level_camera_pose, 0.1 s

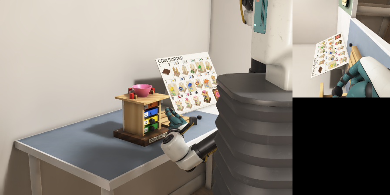R 93 392 1326, -40 -45 80, 69 42 59, 8, tips 15 30 125, 15 61 126, 7 44 66, -10 41 59, -22 41 54. Base. Camera 516, 0 24 97, 100 1 0
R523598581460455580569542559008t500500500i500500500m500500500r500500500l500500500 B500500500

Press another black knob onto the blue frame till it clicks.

R521598581450462578573529562000t501509498i501492498r500499501
